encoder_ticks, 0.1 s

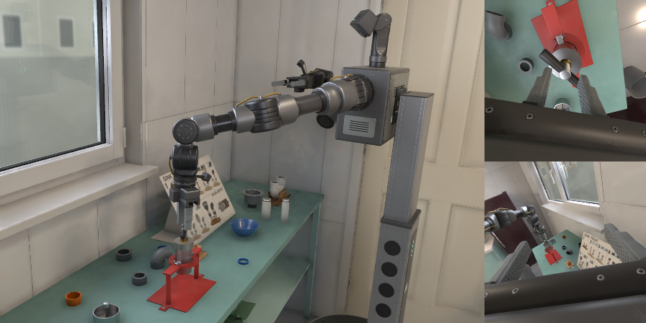R joints 53 25 -21 140 -65 -18 -75, 446 -17 610, 35 94 -7, 93 -35 -9, 110. L joints 70 70 -84 37 -77 6 120, 389 764 234, 0 0 -100, -89 46 0, 40. Torso joints 897. Camera -394 1822 779, 47 -84 -25, -87 -50 5
2646,2336,1809,3637,1312,1847,1195,110,2843,2840,1090,2466,1177,2120,3416,40,897

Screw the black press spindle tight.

2645,2335,1809,3636,1312,1847,1193,110,2820,2829,1120,2441,1178,2111,3672,40,898
